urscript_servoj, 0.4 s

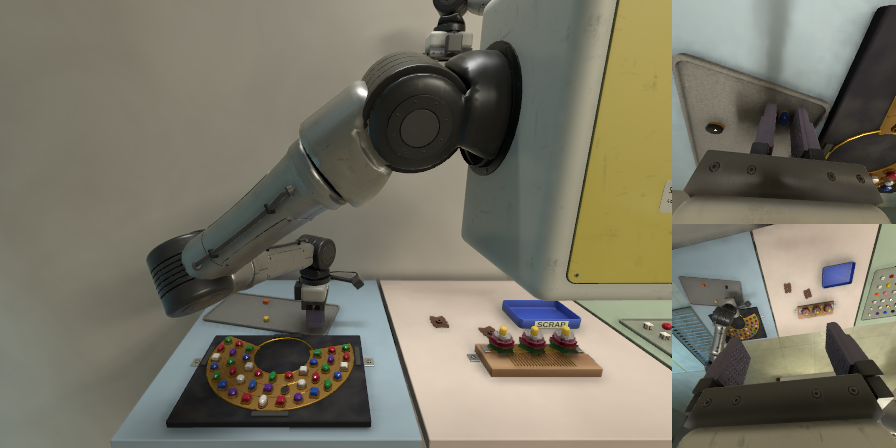R joints 124 4 -99 67 124 -97 63, 525 46 569, 0 0 -100, 0 -100 0, 94. L joints 19 52 -42 104 51 -83 -59, 414 348 21, 0 0 -100, -100 10 0, 21. Torso joints 420. Camera -340 317 456, 97 -2 -25, -2 -100 1
servoj([2.1619, 0.0633, -1.7323, 1.1669, 2.1588, -1.6987, 1.0934]) # right
rq_move(0) # right
servoj([0.3308, 0.9135, -0.7416, 1.8075, 0.8932, -1.4476, -1.0350]) # left
rq_move(198) # left
set_torso([0.420])

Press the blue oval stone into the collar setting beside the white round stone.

servoj([0.3301, 0.9142, -0.7410, 1.8105, 0.8913, -1.4460, -1.0331]) # left
rq_move(255) # left
